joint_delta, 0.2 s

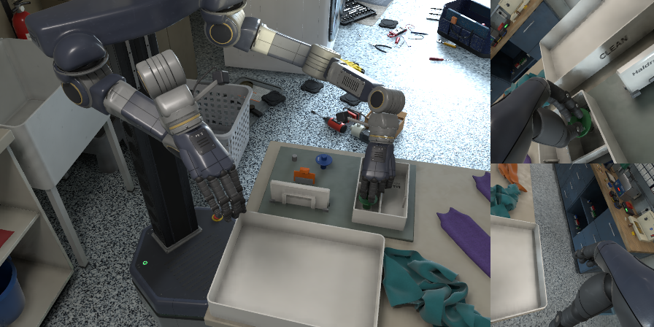R joints -19 81 24 79 -30 -115 -17, 588 -181 336, 0 0 -100, 100 0 0, 96, tips 15 -12 123, 21 106 124, 4 106 125, -13 107 122, -28 104 102. L joints 41 68 -65 59 85 -68 -48, 630 229 72, 5 -1 -100, -58 81 -4, 5, tips 15 -37 124, 24 -55 125, 5 -59 125, -10 -42 56, -22 -41 51. Torso joints 588. Base. Camera 1114 -493 970, -59 42 -68, 62 78 -6

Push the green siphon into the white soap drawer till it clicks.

L499495500496498504495495t501487495i498507497m500507497r500500500l500500500 B500500500
